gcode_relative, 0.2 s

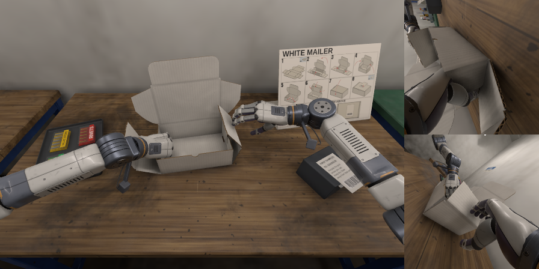R 612 -145 99, 29 58 -76, -3 80 60, 72, tips 15 3 124, 21 90 125, 4 90 125, -13 91 122, -27 89 109. L 586 143 26, 75 15 -64, -7 99 15, 0, tips 13 -38 124, 21 -51 126, 2 -48 123, -12 -46 120, -27 -49 109. Base. Head 0 45. Camera 129 -1 546, 71 0 -71, 0 -100 0

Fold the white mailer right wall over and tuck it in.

T1 G91 G1 X-0.2 Y31.9 Z-2.0 A2.2 B1.6 C4.3 S72.1
T2 G91 G1 X0.0 Y0.0 Z0.0 A0.0 B0.0 C0.0 S0.4
